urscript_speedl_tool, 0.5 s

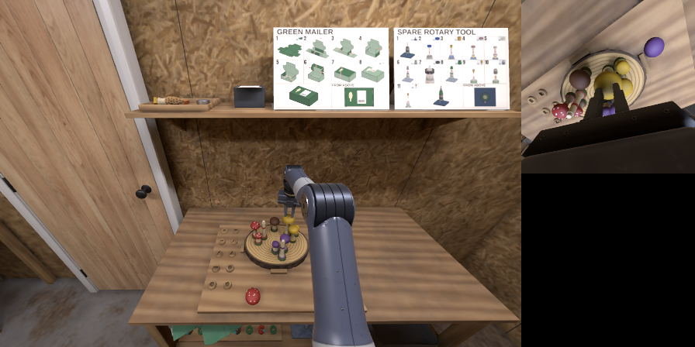R 135 572 624, 0 100 0, 97 0 -25, 20. Base. Camera 761, 0 49 87, 100 0 0

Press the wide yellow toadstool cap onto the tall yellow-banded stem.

speedl(in_tool([0.002, 0.000, -0.023, 0.00, 0.00, 0.00]), a=5)
rq_move(208)
set_base([0.000, 0.000, 0.000])
